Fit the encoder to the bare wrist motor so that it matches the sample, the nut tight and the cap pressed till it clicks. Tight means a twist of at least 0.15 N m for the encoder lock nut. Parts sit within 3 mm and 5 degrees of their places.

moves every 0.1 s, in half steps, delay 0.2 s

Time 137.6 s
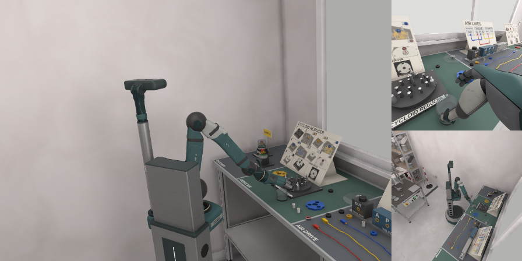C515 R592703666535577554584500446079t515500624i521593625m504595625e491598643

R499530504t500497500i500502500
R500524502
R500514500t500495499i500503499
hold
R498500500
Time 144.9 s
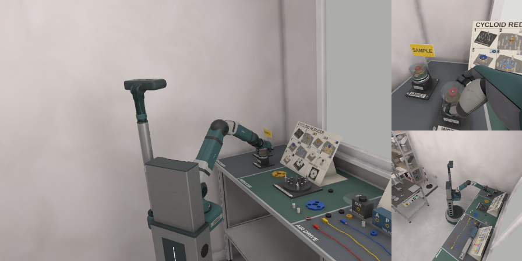C515 R589697791488576564598500518050t517514625i523580625m505579625e518621688

R500490502
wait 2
R498494500t503533492i499478496m501488498
R498496500t501511499i499492500m500496500
Rt500499500i500501500m500501500
R500500500t500497500i500503500m500503500
Rt500496499i501505499m500505499
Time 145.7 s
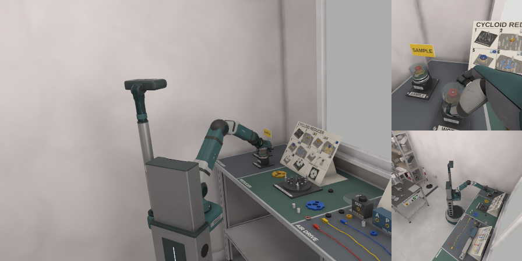C515 R589696792488577563598501518052t515513625i522580626m504580626e517621688

Rt501484499i500517500m500516500
R498502500t501481499i500516500m500516500
R498502498t500488500i499510500m500511500
R500490492t500497500
R503476486500502500500
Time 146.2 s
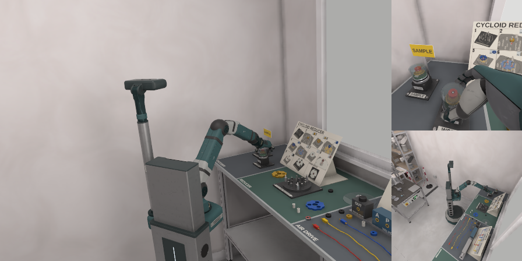C515 R590696792488577563598501518082t515498624i522596626m504594626e517621688

R502468480t500502500
R503464476500502500500
R505454470500504500500
R506444464500504500500
R508440457500504500500
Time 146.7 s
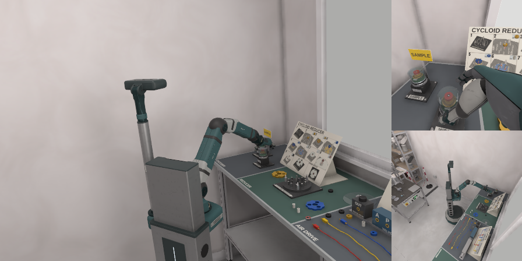C515 R590691788489577563599500517087t515496624i521598626m504598626e516618684

R508442455500506500500
R508454465
R505472477498502500500
R503488488
hold
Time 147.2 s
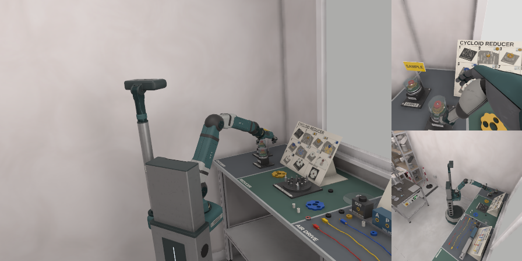C515 R592676777492576564599500512087t515496624i521598626m504598626e511610676

hold
hold
hold
hold
hold
